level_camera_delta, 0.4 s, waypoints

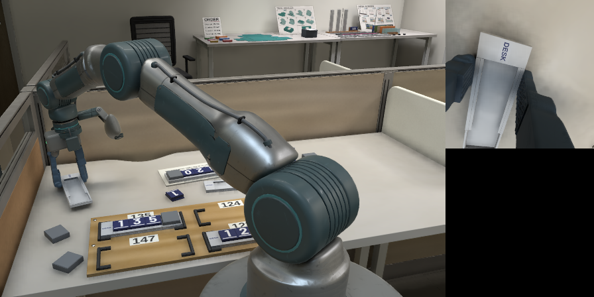R -400 506 1029, 10 99 4, 87 -11 48, 53. Base. Camera 532, 0 38 93, 100 0 0

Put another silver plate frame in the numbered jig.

R515458476500545499491 B500500500
